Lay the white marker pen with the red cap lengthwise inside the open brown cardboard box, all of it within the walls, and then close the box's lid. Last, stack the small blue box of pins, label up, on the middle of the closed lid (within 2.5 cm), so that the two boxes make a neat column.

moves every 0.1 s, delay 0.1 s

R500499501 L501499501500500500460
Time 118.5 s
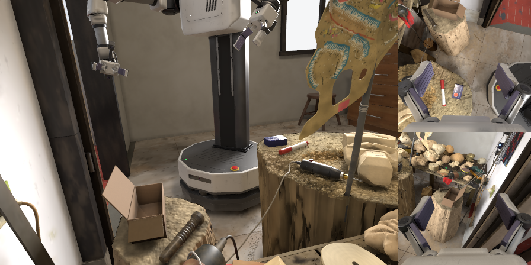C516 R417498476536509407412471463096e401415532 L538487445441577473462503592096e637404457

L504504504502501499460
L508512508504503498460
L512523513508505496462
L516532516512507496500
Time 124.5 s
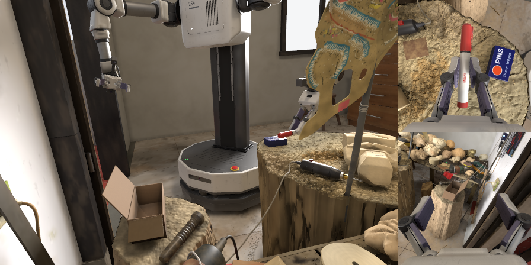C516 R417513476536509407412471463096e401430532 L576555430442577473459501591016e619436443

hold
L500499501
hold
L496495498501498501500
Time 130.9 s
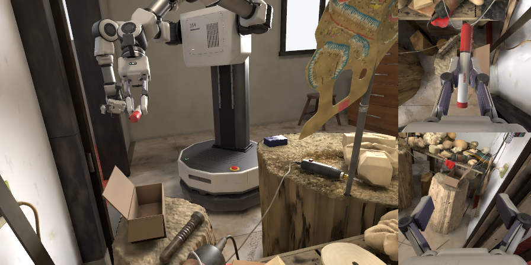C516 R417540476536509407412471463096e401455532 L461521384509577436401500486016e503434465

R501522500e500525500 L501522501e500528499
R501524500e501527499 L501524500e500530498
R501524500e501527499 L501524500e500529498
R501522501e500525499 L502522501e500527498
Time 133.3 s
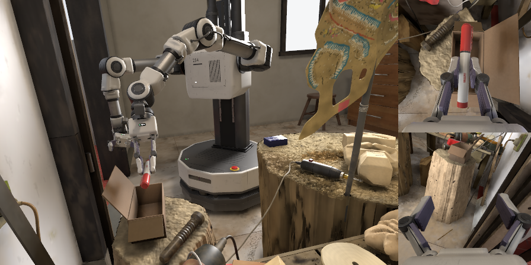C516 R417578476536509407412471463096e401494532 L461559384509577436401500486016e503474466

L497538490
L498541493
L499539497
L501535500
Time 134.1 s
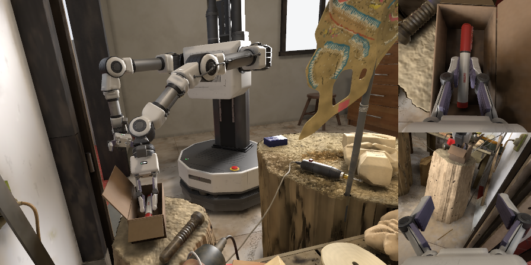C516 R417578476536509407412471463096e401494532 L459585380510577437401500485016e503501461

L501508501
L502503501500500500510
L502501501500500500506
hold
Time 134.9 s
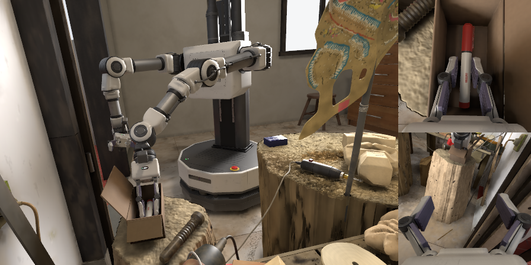C516 R417578476536509407412471463096e401494532 L459588380510576436401500485022e503506461

L501474501500500500478
L500456500
L497449501499502500500
L486446500497508500500
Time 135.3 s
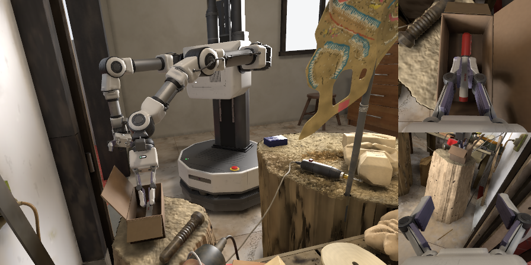C516 R417578476536509407412471463096e401494532 L459577380510576436401500485000e503497461

L474448499495515500500
L467452498493518501500
L462458498492519501500
L458472498492520501500
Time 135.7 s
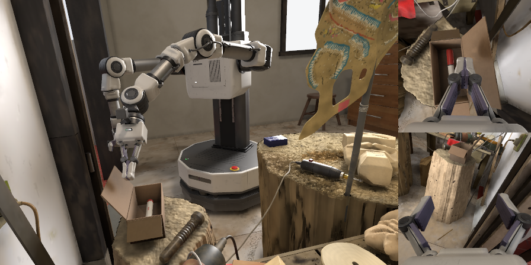C516 R417578476536509407412471463096e401494532 L448558379496571430400499504000e501482464

L456489498493519501500
L467511498494514501500
L482525499496508501500
L502523501
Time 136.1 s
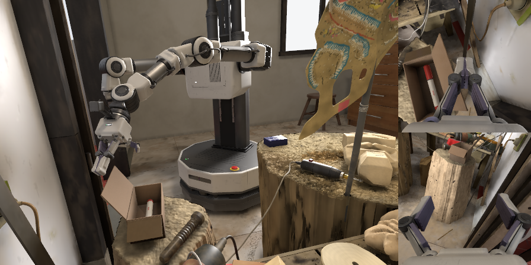C516 R417578476536509407412471463096e401494532 L433556378481565426403501526000e499488466

L517511503
L529500505
L535499505
L539503505
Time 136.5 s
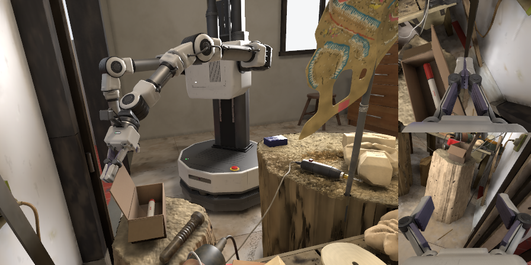C516 R417578476536509407412471463096e401494532 L440560379479564426404500528000e500485465

L540508505
L537515504
L533520503
L526523502
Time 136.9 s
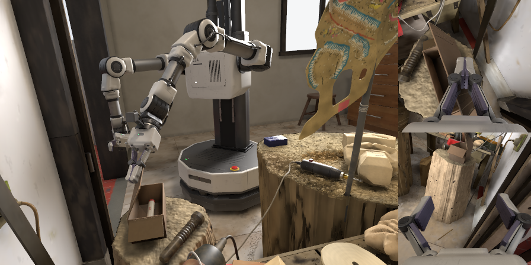C516 R417578476536509407412471463096e401495532 L454564381479564426404500528000e504475464

L518522501
L511519500500500500500
L506515500
L503508501
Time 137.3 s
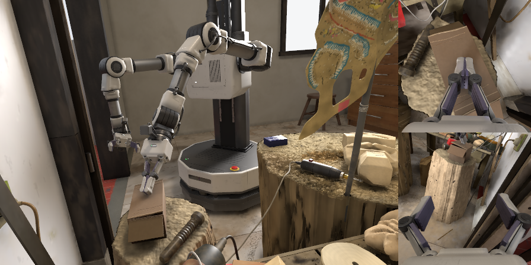C516 R417578476536509407412471463096e401494532 L460572381479564426404500528000e506478461

L502504501
hold
hold
R500498500 L502503501
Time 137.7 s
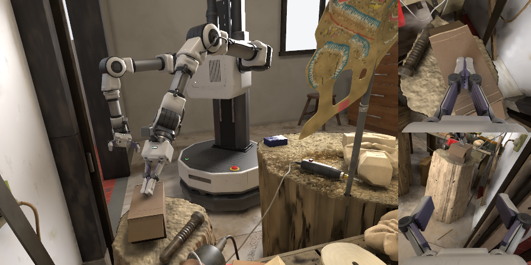C516 R417578476536509407412471463096e401495532 L460573381478563426404500528000e506479460

R500495500e500497500 L502499501e500500499
R500490500e500492500 L502494501e500495499
R501484500e500487499 L502487501e500489499
R501478501e500482500 L501479501e500483499
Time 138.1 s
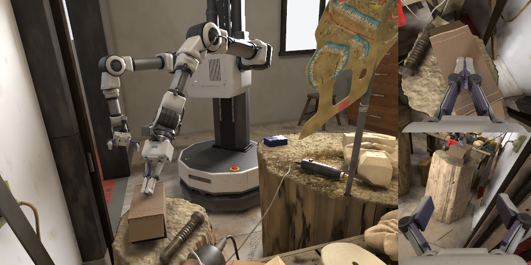C516 R417576476536509407412471463096e401493532 L460572381479564426404500528000e506478460

R501474501e500477500 L501473501e500478499
R501470501e500474500 L501470501e500475500
R501472500e500475500 L501471501e500476500
R500476500e500479500 L501476501e500481499
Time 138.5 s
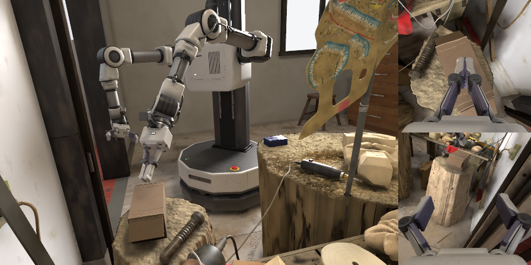C516 R417565476536509407412471463096e401483532 L460561381479564426404500528000e506468460

R500479500e500481499 L501478500e500482499
R501477500e500480499 L501478500e500482499
R501477501e501481499 L501477501e500482499
R501476501e500480499 L501477501e500481499
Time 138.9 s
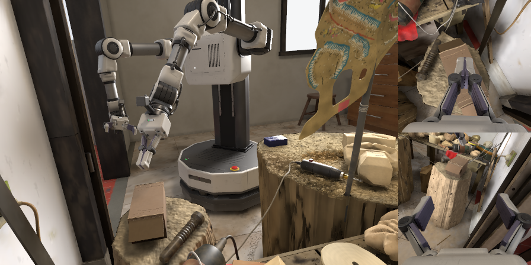C516 R417557476536509407412471463096e401474532 L460553381479564426404500528000e506459460

R500476500e500479499 L501475501e500479499
R501477500e501480499 L501477501e500481498
R501475500e501478499 L502475501e500479499
R501475501e500478499 L501476500e500480499
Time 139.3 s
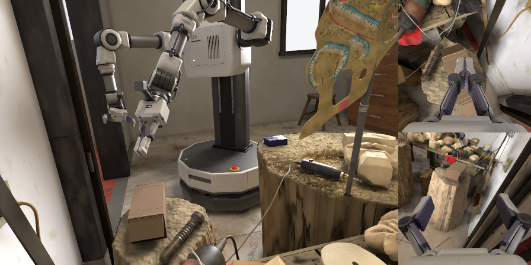C516 R417548476536509407412471463096e401465532 L460543381479564426404500528000e506450460

R501475500e500478499 L501475500e500480499
R501478500e501481499 L501478501e500482499
R501477500e501480499 L502477501e500481499
R501477501e500480500 L502477501e500481499
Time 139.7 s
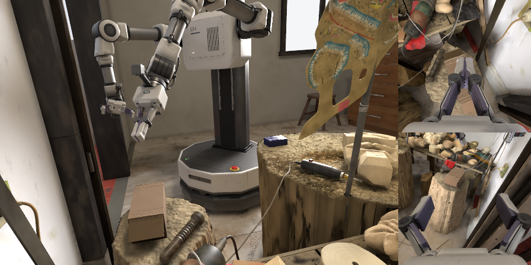C516 R417538476536509407412471463096e401456532 L460534381479564426404500528000e506441460

R500478501e500481500 L502478501e500482499
R500478500e500481499 L501478501e500482499
R501477500e501480499 L501477501e500481498
R501475500e501478499 L501475501e500480499
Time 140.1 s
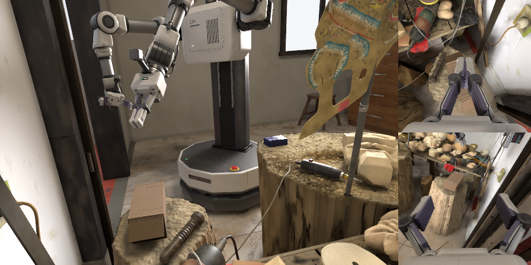C516 R417530476536509407412471463096e401447533 L460526381479564426404500528000e506432460

R501476501e500479499 L502477501e500481499
R501477501e501480499 L501478501e500482498
R501481501e501484498 L501481500e500484497
R501485500e501488498 L502485500e500488498
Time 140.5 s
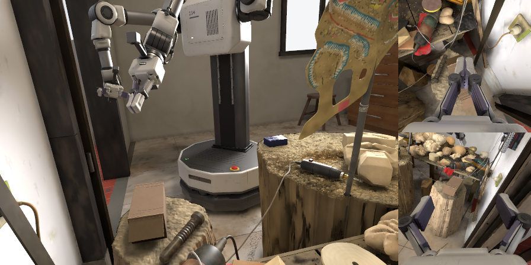C516 R417521476536509407412471463096e401438532 L460517381479564426404500528000e506424460

R501490500 L502490501
hold
L501497501
hold
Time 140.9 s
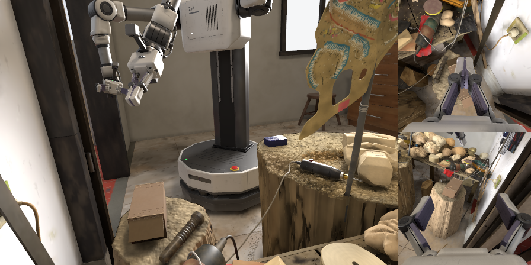C516 R417518476536509407412471463096e401435532 L460514381479564426404500528000e506419460

hold
L509499504501503496540
L516499509502506492540
L524500513503509488540
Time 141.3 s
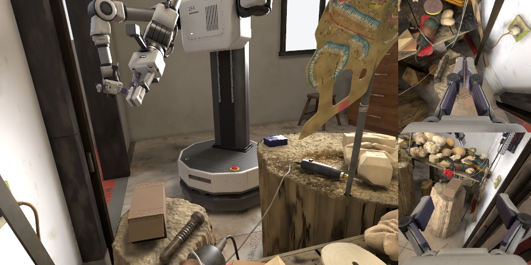C516 R417518476536509407412471463096e401434532 L462514382479565427405503530009e506419460

L529502515504511485540
L532505517505512483528
L533506517506513484500
L533507518507513484500
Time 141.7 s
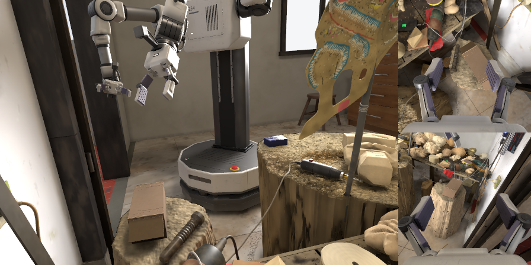C516 R417518476536509407412471463096e401434532 L472515388482573434413519545070e509412460

L535507519508514485500
L535508520508514486500
L536509520509514487500
L538510521510514488500
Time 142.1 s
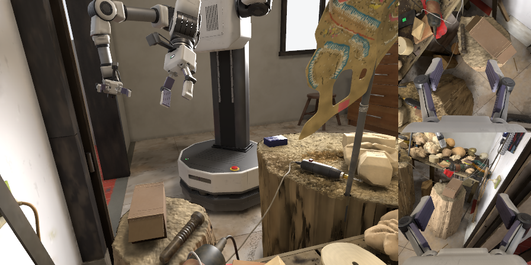C516 R417518476536509407412471463096e401434532 L484518395486583445428529563070e514406458

L539510522510515489500
L541511523511516491500
L542512524512516492500
L544513525513516494500
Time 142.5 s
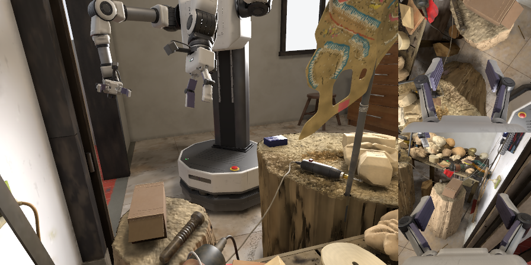C516 R417518476536509407412471463096e401434532 L498522403488591460447528580070e523402453

L545514527513516496500
L548515529514516499500
L548516529514515502500
L539514524512511503500
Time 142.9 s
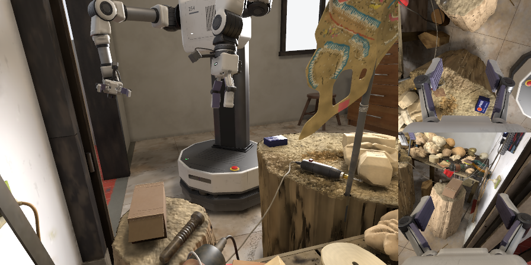C516 R417518476536509407412471463096e401434532 L515527413485597480467514593070e539400445

L527511519508507504500
L519508516506504504500
L517507514504503504500
L518507513504503504500
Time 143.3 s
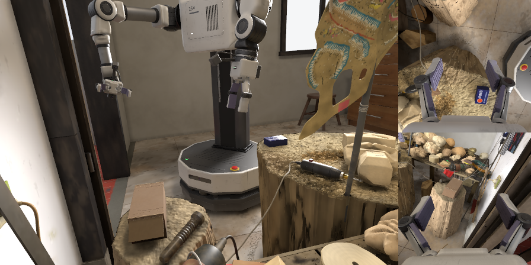C516 R417518476536509407412471463096e401434532 L526531419478597493476502597070e556403439

L523509516504504506500
L534514522506505511500
L544517528507505516500
L549519530505503519500
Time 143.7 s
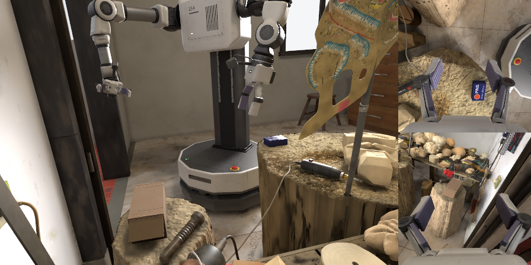C516 R417518476536509407412471463096e401434532 L537535426467594502482492598070e572408435

L550520530502501520500
L550520530498498520500
L549520528495497518500e590546537
L550520528491496516500e583545547
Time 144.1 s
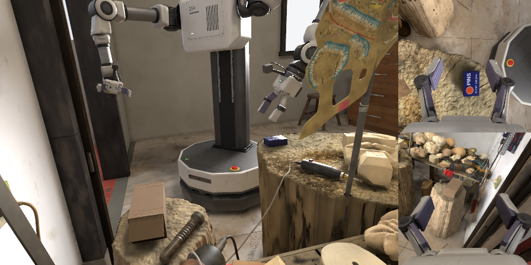C516 R418518476536509407412471463096e401434532 L556543437442582502485487598070e613424441

L548519526490497512500e570540552
L540516521490498507500e554532550
L528511515492499504500e536523539
L514505508e517512521
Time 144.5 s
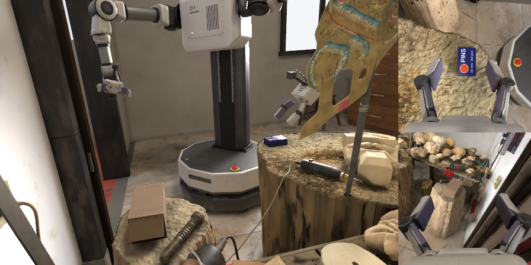C516 R418518476536509407412470463096e401435532 L573551447431571489483498598070e642441462

R499500501 Le505503506
hold
hold
hold
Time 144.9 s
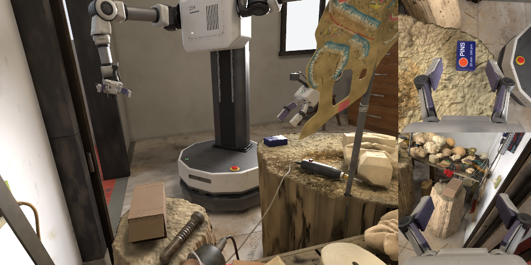C516 R417518476536509407412471463096e401435532 L575552448430571488483500598070e647444467

hold
R500499501 L496500504501501501500e470487466
L492507501500500500500
L489513497499499499500
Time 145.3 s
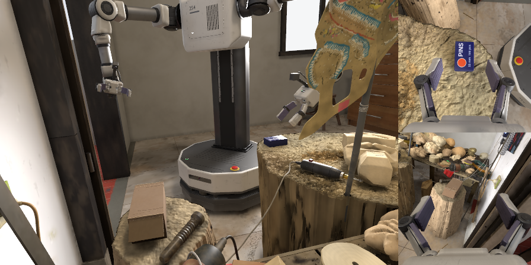C516 R418518476536509407412470463096e401435532 L574552449429570489483499599070e644442464

L487517497
L483520499
L481524500
L484525500
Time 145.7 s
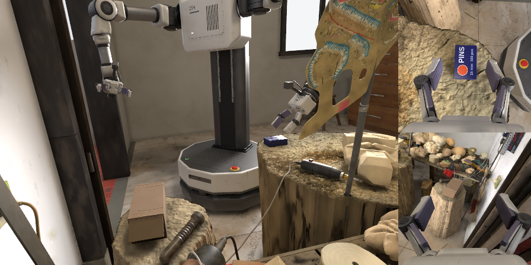C516 R418518476536509407412471463096e401435532 L568560447430570488482500598070e618443443

L491521500499499499500
L497516500
L499510501
L500505501500500500500
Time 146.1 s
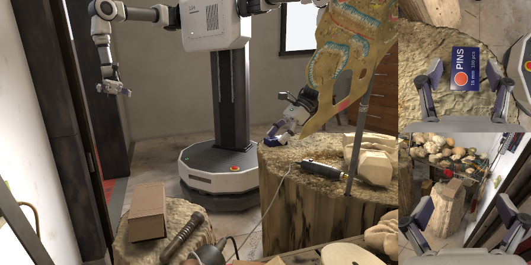C516 R417518476536509407412471463096e401434532 L565568447431571487482500598070e600453436

hold
hold
L500498501500500500472
hold
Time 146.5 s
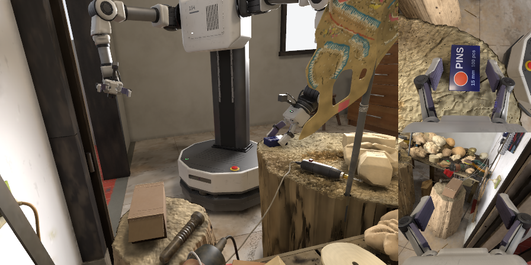C516 R417518476536509407412471463096e401435532 L565569447431571487482500598070e598454436

hold
hold
hold
hold
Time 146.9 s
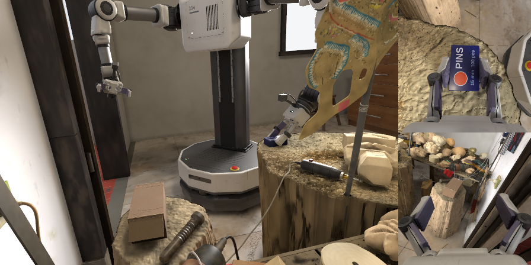C516 R417518476536509407412471463096e401435532 L565569447431571487482500598044e599454436

L500496500
L500488500
L500478500
L500470501
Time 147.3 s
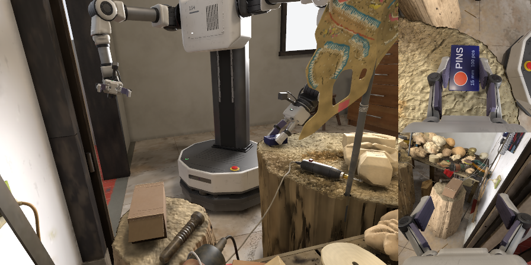C516 R417518476536509407412471463096e401435532 L565566447431571487482500598044e600452436

L500468501
L500472501
L499480501
L499489501
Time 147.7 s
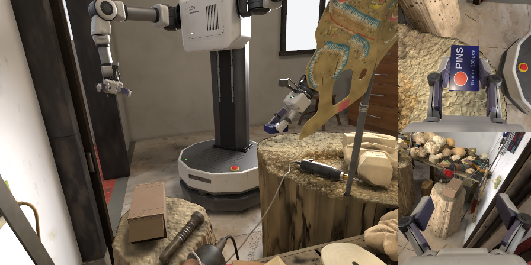C516 R417518476536509407412471463096e401435532 L565555447431571487482500598044e616441442

hold
hold
hold
hold
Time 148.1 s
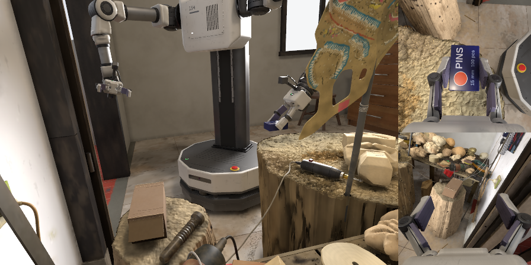C516 R417518476536509407412471463096e401435532 L565554447431571487482500598044e621439444

hold
L499499502
hold
hold
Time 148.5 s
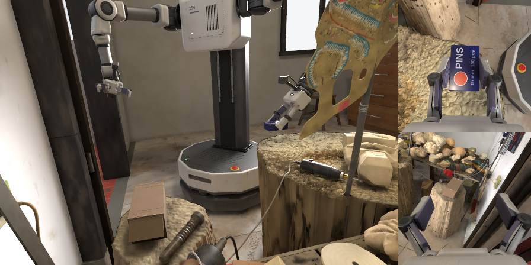C516 R417518476536509407412471463096e401435532 L565554447431571487482500598044e621440444

hold
L490493495503499499500
L479488489506497498500
L467483482510496495500
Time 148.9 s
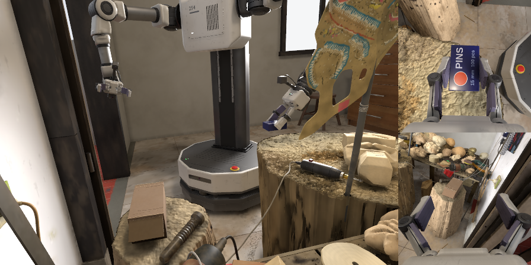C516 R418518476536509407412470463096e401435532 L562553446431571488481498598044e620439443

L461480479512496493500
L457478476511497490500
L457479476509498487500
L458481477506499484500
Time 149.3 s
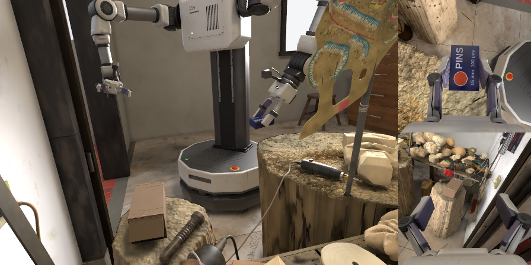C516 R417518476536509407412471463096e401435532 L547546437440580497475485596044e605429437

L459481478503499483500
L462483480500498482500
L463484480498497482500
L464485480495495483500
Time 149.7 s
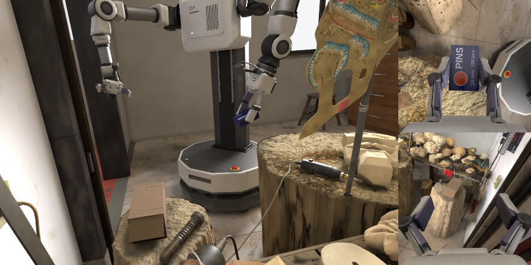C516 R417518476536509407412471463096e401434532 L532539427460592500470487594044e576414433

L465486480493494484500
L466487480491492486500
L466488480491491487500
L466488480489489490500
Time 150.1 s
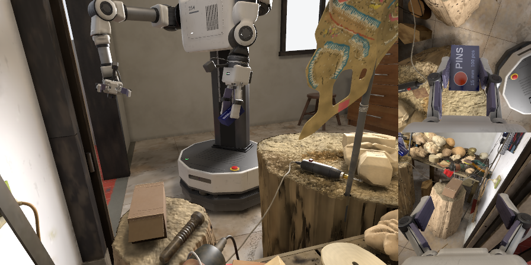C516 R417518476536509407412471463096e401434532 L518534419481598489460502592044e547406440

L467489480488488492500
L468490480487487494500
L469491481487486496500
L469491481487485499500
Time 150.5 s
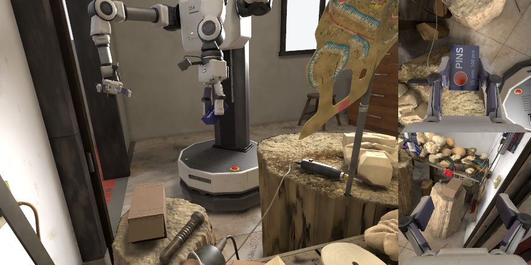C516 R417518476536509407412471463096e401434532 L505530410496596473447521582044e527405449

L470491481488485500500
L472492482489485502500
L473493483489485503500
L474494484489485504500
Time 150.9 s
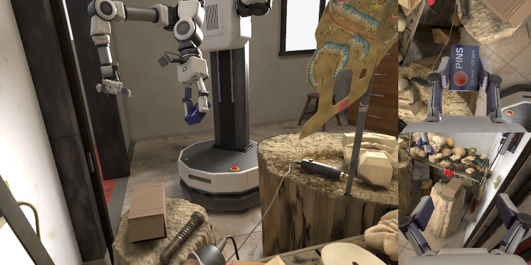C516 R417518476536509407412471463096e401434532 L494527402503591459432532565044e515408455

L475495485490485505500
L475495485490485507500
L476495486491485508500
L477495486491485508500
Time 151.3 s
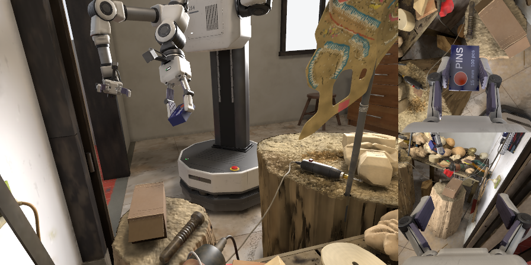C516 R417518476536509407412471463096e401434532 L483525396507585448418535545044e509414459

L478496487492486508500
L478496487492486509500
L479496488492486510500
L480496487492486511500
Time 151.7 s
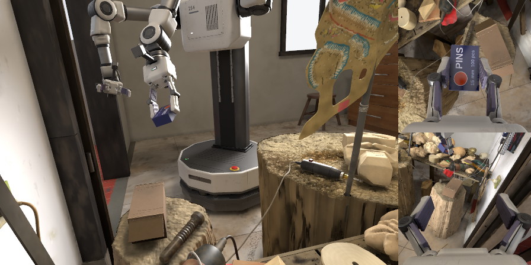C516 R417518476536509407412471463096e401434532 L474524390509580441407529524044e505420461

L481497488492487511500
L481497488492487511500
L481497489493487511500
L482497490493488512500
